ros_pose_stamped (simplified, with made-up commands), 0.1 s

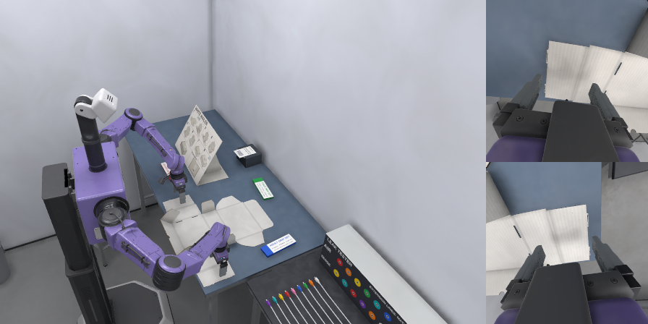R 443 -284 860, -1 7 -100, 10 -99 -7, 94. L 392 191 860, 1 -7 -100, 10 -99 7, 94. Base. Camera 113 -1267 2222, 31 73 -61, 93 -36 4
right_pose: {position: {x: 0.4429, y: -0.2843, z: 0.8603}, orientation: {x: -0.998, y: -0.049, z: 0.002, w: 0.034}}
right_gripper: {position: 0.0940}
left_pose: {position: {x: 0.3917, y: 0.1914, z: 0.8595}, orientation: {x: 0.998, y: 0.052, z: 0.003, w: 0.035}}
left_gripper: {position: 0.0940}
base: {forward: 0.0000, left: 0.0000, turn_left: 0.000}

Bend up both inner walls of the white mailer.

right_pose: {position: {x: 0.4338, y: -0.2941, z: 0.8542}, orientation: {x: -0.999, y: -0.046, z: 0.002, w: 0.024}}
left_pose: {position: {x: 0.3809, y: 0.1999, z: 0.8535}, orientation: {x: 0.998, y: 0.052, z: -0.002, w: 0.027}}
